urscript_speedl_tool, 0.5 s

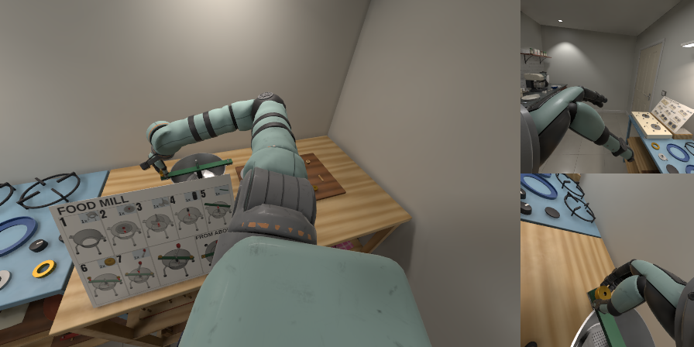R -331 464 481, 0 100 -2, -77 1 64, 20, tips 12 22 105, 18 55 105, 3 54 105. L -421 46 -263, -60 55 58, 78 27 56, 81, tips 13 10 103, 18 -89 104, 3 -89 105. Base. Head -80 43. Camera 630, 2 69 72, 100 -3 0

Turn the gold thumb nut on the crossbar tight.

speedl(in_tool([-0.004, 0.003, 0.000, -0.02, -0.01, 1.87]), a=5) # right
rq_move(238) # right
set_thumb([0.000, 0.000, 0.000]) # right
set_index([0.000, 0.000, 0.000]) # right
set_middle([0.000, 0.000, 0.000]) # right
speedl(in_tool([0.000, -0.001, 0.001, 0.00, 0.00, 0.00]), a=5) # left
rq_move(0) # left
set_thumb([0.000, 0.000, 0.000]) # left
set_index([0.000, 0.000, 0.000]) # left
set_middle([0.000, 0.000, 0.000]) # left
set_base([0.000, 0.000, 0.000])
set_head([0.00, 0.00])
